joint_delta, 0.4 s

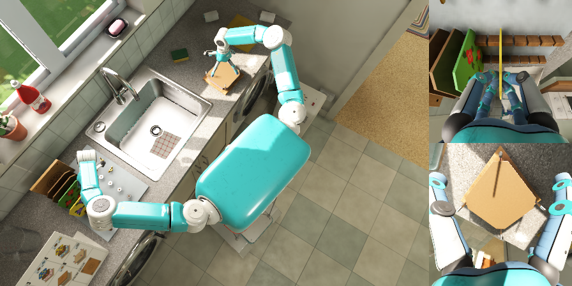R joints 100 61 -124 76 122 -59 105, 533 -400 123, 0 -1 -100, 7 -100 1, 126, tips 0 -93 110, 92 0 110, 0 91 111, -93 0 110. L joints 88 66 -105 76 -96 84 -96, 511 522 146, -9 49 -86, -58 -73 -36, 3, tips 0 8 122, 8 0 123, 0 -8 123, -8 0 123. Torso joints 560. Base. Camera -115 295 1438, 26 -24 -93, -72 -69 -3

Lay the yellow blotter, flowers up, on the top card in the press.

R519534534590510524516500t500500500i501500500m500501499r500500500 L550492519517525565517497t500485490i478500484m500522484r523500484 B500500500
